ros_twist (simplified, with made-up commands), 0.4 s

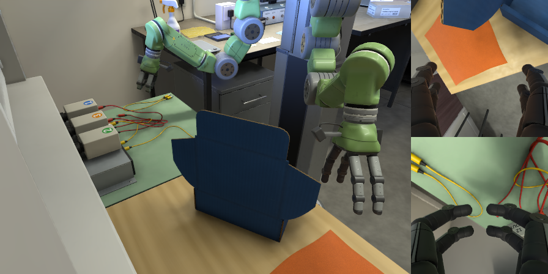R 445 -365 106, 25 -19 -95, 63 77 2, 19, tips 18 -17 130, 18 18 131, -18 17 130, -18 -17 131. L 350 519 175, 22 26 -94, -48 -81 -34, 126, tips 18 74 147, 18 -74 147, -18 -74 147, -18 74 147. Base. Camera 838 743 619, -44 -71 -55, -84 54 -2

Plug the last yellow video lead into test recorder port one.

right_twist: {linear: {x: -0.241, y: -0.069, z: -0.089}, angular: {x: 0.42, y: 0.32, z: -0.99}}
right_gripper: {position: 0.018}
right_thumb: {thumb_x: 0.000, thumb_y: 0.000, thumb_z: 0.000}
right_index: {index_x: 0.000, index_y: 0.000, index_z: 0.000}
right_middle: {middle_x: 0.000, middle_y: 0.000, middle_z: 0.000}
right_ring: {ring_x: 0.000, ring_y: 0.000, ring_z: 0.000}
left_twist: {linear: {x: 0.000, y: 0.000, z: 0.000}, angular: {x: 0.00, y: 0.00, z: 0.00}}
left_gripper: {position: 0.126}
left_thumb: {thumb_x: 0.000, thumb_y: 0.000, thumb_z: 0.000}
left_index: {index_x: 0.000, index_y: 0.000, index_z: 0.000}
left_middle: {middle_x: 0.000, middle_y: 0.000, middle_z: 0.000}
left_ring: {ring_x: 0.000, ring_y: 0.000, ring_z: 0.000}
cmd_vel: {linear: {x: 0.000, y: 0.000}, angular: {z: 0.000}}
